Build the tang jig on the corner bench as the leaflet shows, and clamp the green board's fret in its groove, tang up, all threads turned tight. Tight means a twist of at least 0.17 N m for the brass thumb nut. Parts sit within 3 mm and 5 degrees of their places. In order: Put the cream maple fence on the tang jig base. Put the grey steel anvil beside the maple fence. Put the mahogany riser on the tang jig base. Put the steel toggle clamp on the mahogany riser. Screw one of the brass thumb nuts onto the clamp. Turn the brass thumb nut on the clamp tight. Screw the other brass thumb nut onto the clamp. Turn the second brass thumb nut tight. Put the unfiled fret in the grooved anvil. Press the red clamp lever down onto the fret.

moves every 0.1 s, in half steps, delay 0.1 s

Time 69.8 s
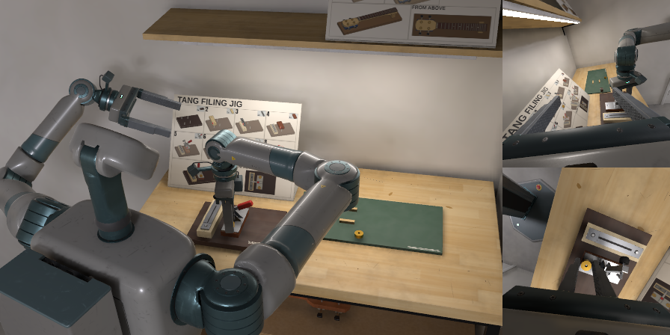C533 R467764575500600500495500600031e534696524 L431701622594534491488508401128e316726580

R502498498500360500500
R500498498500360500500
R500498496500360500500
R500498496500362500500
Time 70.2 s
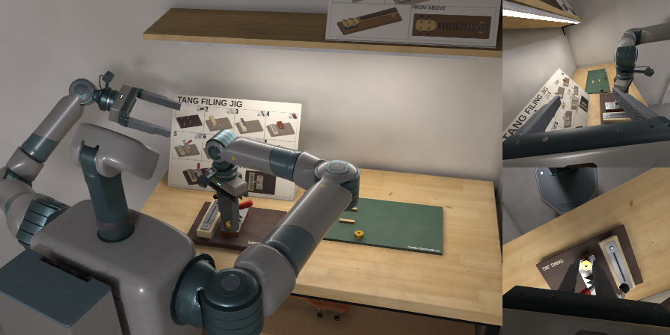C533 R467764576500600500427500568031e535696524 L431701622594534491488508401128e316726580

R500498496500362500500
R500498498500368500500
R500498498500404500500
R500498498500444500500
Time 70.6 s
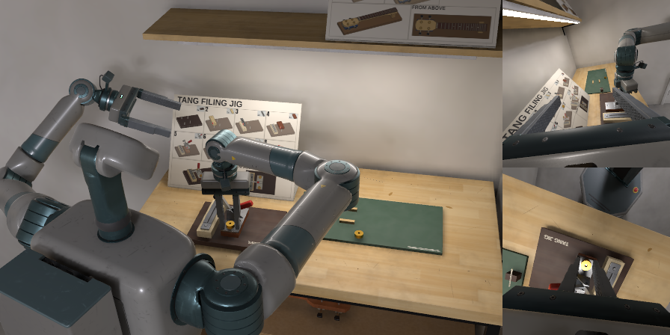C533 R467764575500600500400500499031e535696524 L431701622594534491488508401128e316726580

hold
hold
hold
hold
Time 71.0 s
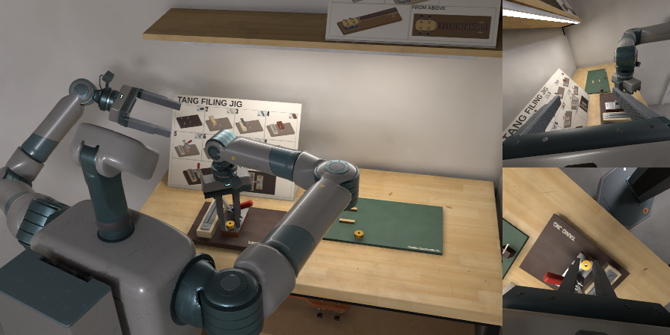C533 R467764576500600500403500475031e534696524 L431701622594534491488508401128e316726580

hold
R502498496502500500486
hold
R500498496
hold
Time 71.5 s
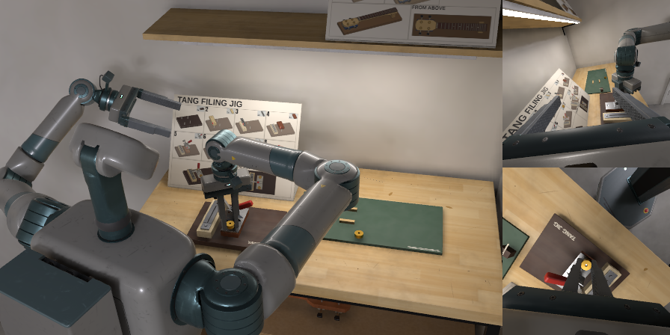C533 R467764576500600500403500475023e535696524 L431701622594534491488508401128e316726580

R500498496500524500500
R500498496500566500500
R500498496500604500500e498494502
R500498496500628500500
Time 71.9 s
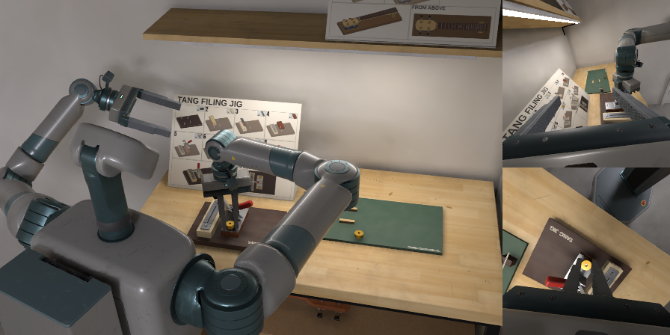C533 R467764576500600500400500494022e535696524 L431701622594534491488508401128e316726580

R500498496500638500500
R500498496500640500500
R500498496500642500500
R500498496500642500500
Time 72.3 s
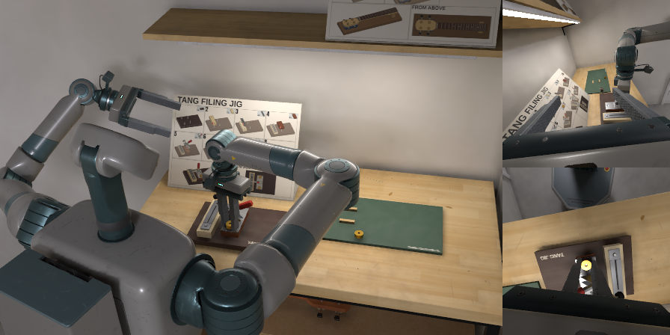C533 R467764576500600500423500563022e535695524 L431701622594534491488508401128e316726580

R500498496500642500500
R500498496500642500500
R500498498500642500500
R500498498500642500500
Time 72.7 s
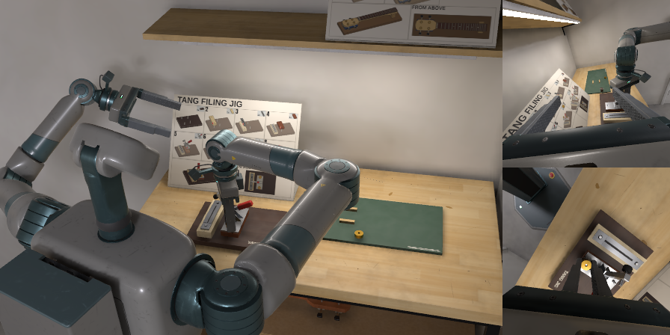C533 R467764575500600500490500600022e535695524 L431701622594534491488508401128e316726580

R500498498500642500500
R500498498500642500500
R500498498500642500500
R500500498500642500500
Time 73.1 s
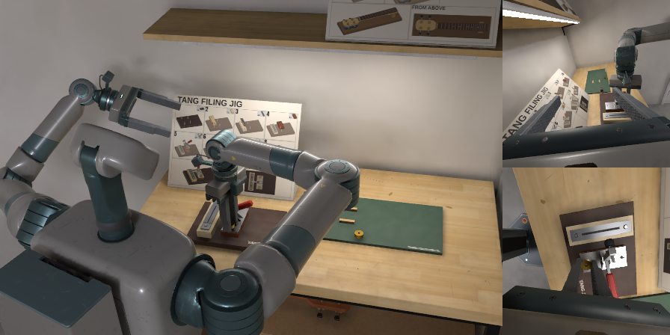C533 R467765575500600500563500577022e535695524 L431701622594534491488508401128e316726580

R500500498500642500500
R500500498500642500500
R500500498500642500500
R500500498500642500500
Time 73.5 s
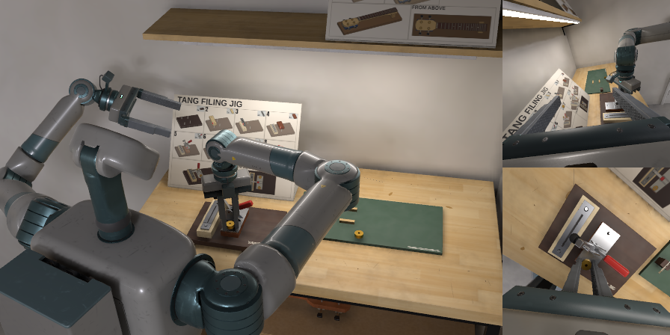C533 R467765575500600500600500510022e535696523 L431701622594534491488508401128e316726580

R500500498500642500500
R500500498500642500500
R500500498500642500500
R500500498500642500500
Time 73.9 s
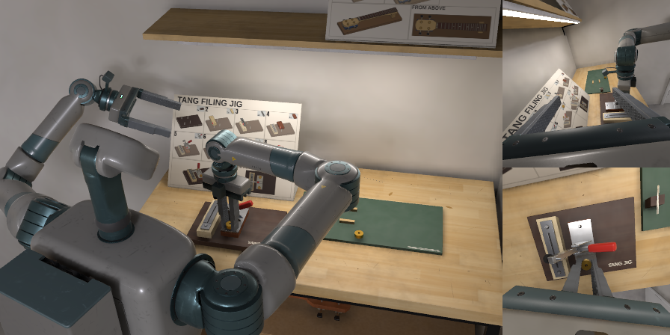C533 R467765575500600500577500437022e535696523 L431701622594534491488508401128e316726580

R500500498500642500500
R500500498500642500500
R502500498500618500500
R502500498500578500500
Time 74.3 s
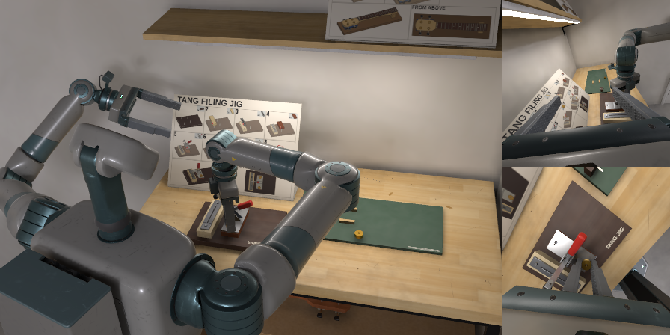C533 R467765575500600500510500401022e535697523 L431701622594534491488508401128e316726580

hold
hold
hold
hold
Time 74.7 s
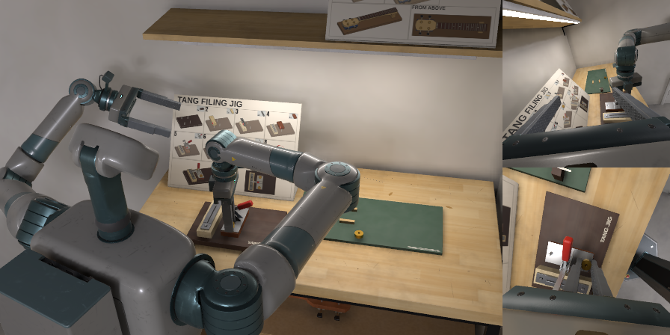C533 R467765576500600500486500401022e535697523 L431701622594534491488508401128e316726580

R500500498500488500510
R500500498500472500509
R500498496500434500500
R500496496500396500500
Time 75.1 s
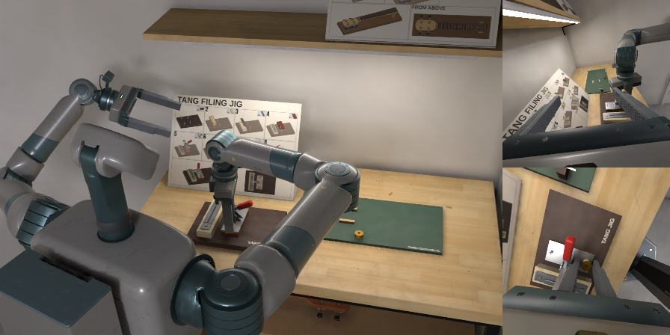C533 R467765576500600500494500400031e535697523 L431701622594534491488508401128e316726580

R500496496500368500500
R500498496500356500500
R500498498500352500500
R500498498500350500500
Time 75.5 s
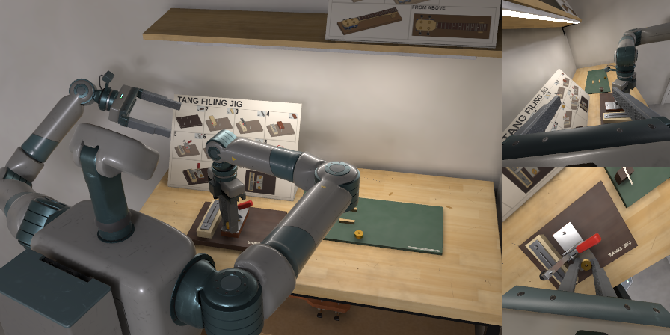C533 R467765575500600500560500420031e534697524 L431701622594534491488508401128e316726580

R500498498500350500500
R502498498500350500500
R502498496500350502500
R502498496500350502500
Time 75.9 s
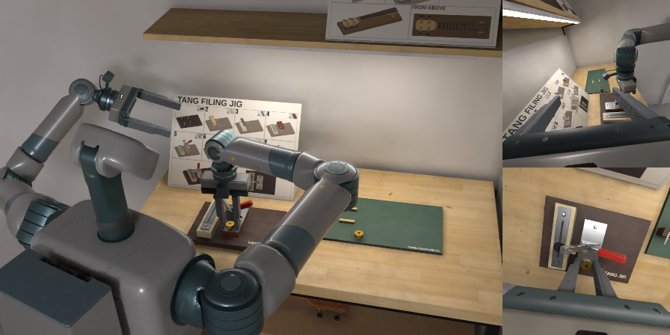C533 R467765576500600499600500490031e534696524 L431701622594534491488508401128e316726580

R500498496500350502500
R500498498500350500500
R500498498500350500500
R500498498500350500500
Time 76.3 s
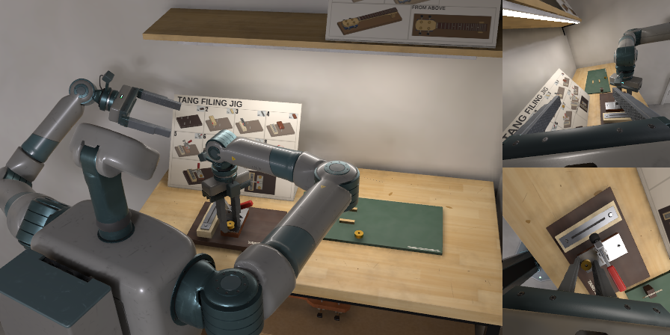C533 R467765575500600499574500567031e534696524 L431701622594534491488508401128e316726580

R500498498500350500500
R500498498500350502500
R502498498500350502500
R502498496500350502500
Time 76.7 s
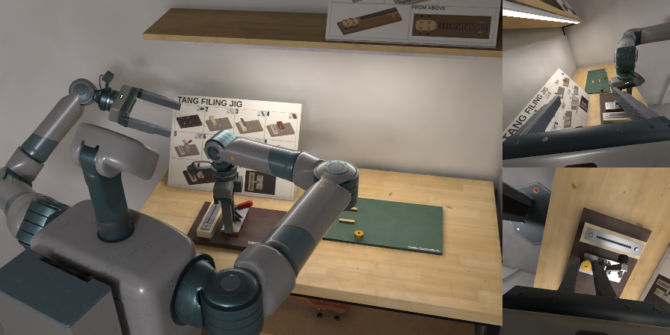C533 R467765576500600499501501600031e534696524 L431701622594534491488508401128e316726580

R502498496500350500500
R500498496500350500500
R500498498502350500500
R500498498500350500500
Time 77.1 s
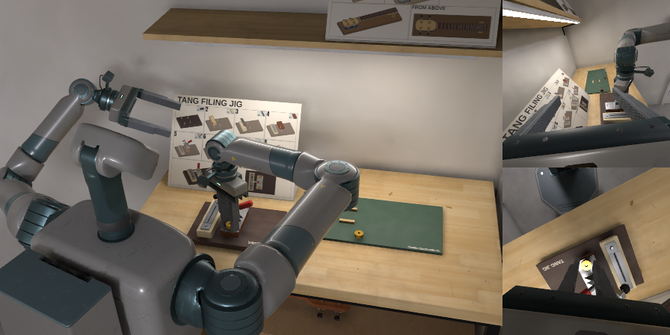C533 R467765575500600500427500568031e534696524 L431701622594534491488508401128e316726580

R500498498500350500500
R500498496500350500500
R500498496500350500500
R500498496500358500500
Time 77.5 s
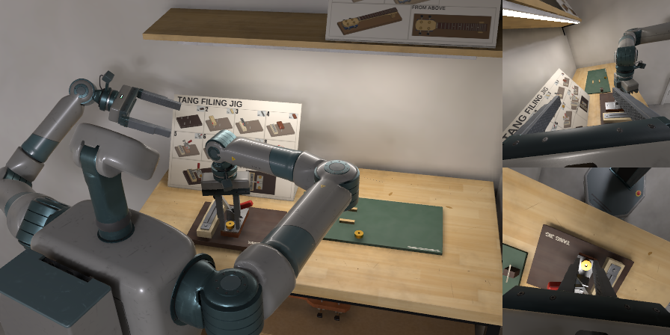C533 R467765576500600500400500492031e534696524 L431701622594534491488508401128e316726580

R500498498500396500500
hold
R500498498500476500500
hold
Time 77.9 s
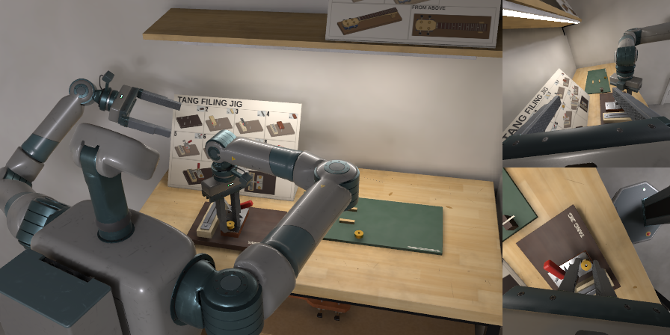C533 R467765576500600500419500441031e534696524 L431701622594534491488508401128e316726580

hold
hold
hold
R502498498502500500485
hold
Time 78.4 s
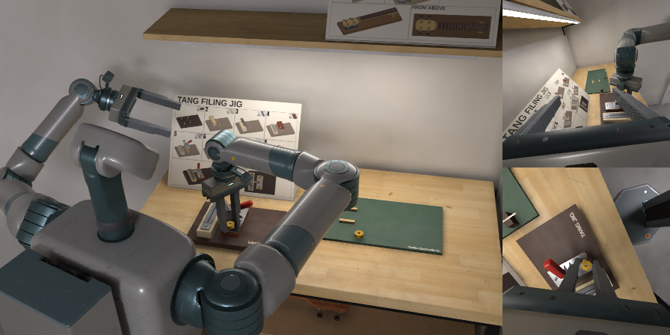C533 R467765576500600500420500440031e534696524 L431701622594534491488508401128e316726580

hold
hold
R500498496500524500500
R500498496500566500500
R500498496500604500500e500496500
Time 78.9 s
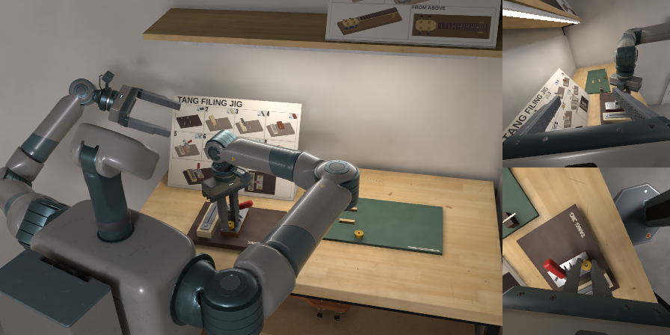C533 R467765576500600500419500442022e534696524 L431701622594534491488508401128e316726580

R500498496500628500500
R500498496500638500500
R500498496500640500500
R500498496500642500500
